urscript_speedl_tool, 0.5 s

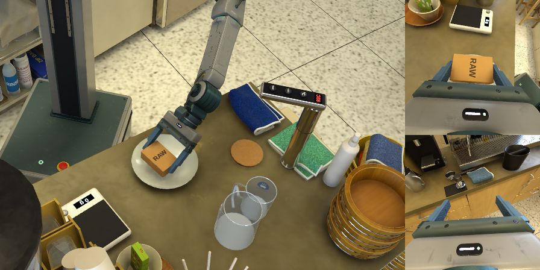R -703 1046 694, 27 50 -82, -95 2 -30, 110. L 30 1146 816, -52 66 -54, -72 0 69, 89. Camera 1214, 10 78 62, 99 -13 0

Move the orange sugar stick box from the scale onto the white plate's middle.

speedl(in_tool([0.000, -0.001, 0.001, 0.00, 0.00, 0.00]), a=5) # right
rq_move(0) # right
speedl(in_tool([-0.067, 0.005, 0.010, 0.00, 0.00, 0.00]), a=5) # left
rq_move(0) # left
